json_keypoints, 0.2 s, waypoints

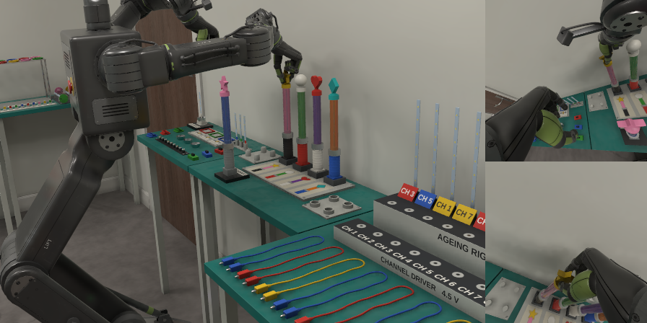R 597 114 1038, 1 17 -98, 100 5 2, 0, tips 15 37 124, 16 57 124, 7 45 62, -10 43 56, -22 42 51. L 376 207 1118, 0 0 -100, -87 -50 0, 28, tips 15 -17 125, 15 -77 126, 6 -44 74, -10 -40 66, -21 -39 60. Base. Camera -184 -1518 1352, 34 89 -31, 93 -37 -6
{"right": {"points": [595.9, 93.5, 1156.3, 587.2, 113.8, 1038.0, 607.2, 114.7, 1038.3], "thumb": [15.4, 37.0, 123.5], "index": [16.1, 57.2, 124.1], "middle": [6.7, 45.5, 62.5], "ring": [-10.1, 43.3, 55.7], "little": [-22.1, 41.9, 51.0]}, "left": {"points": [376.3, 206.8, 1238.2, 355.5, 194.5, 1118.2, 397.5, 218.5, 1118.2], "thumb": [15.1, -16.8, 124.5], "index": [15.1, -76.8, 125.6], "middle": [6.4, -43.7, 74.1], "ring": [-9.7, -40.2, 66.4], "little": [-21.5, -39.1, 59.6]}, "base": [0.0, 0.0, 0.000]}

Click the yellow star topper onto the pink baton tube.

{"right": {"points": [594.2, 93.7, 1138.0, 583.8, 114.2, 1019.8, 604.6, 115.0, 1019.9], "thumb": [17.1, 51.7, 118.3], "index": [18.8, 43.9, 119.1], "middle": [6.6, 45.5, 62.4], "ring": [-10.4, 42.8, 55.8], "little": [-21.5, 41.5, 51.0]}, "left": {"points": [375.2, 207.0, 1238.5, 354.3, 194.6, 1118.5, 396.7, 218.9, 1118.5], "thumb": [14.8, -15.7, 124.6], "middle": [6.4, -43.7, 74.2], "ring": [-9.5, -40.0, 65.7], "little": [-21.3, -39.1, 59.7]}}
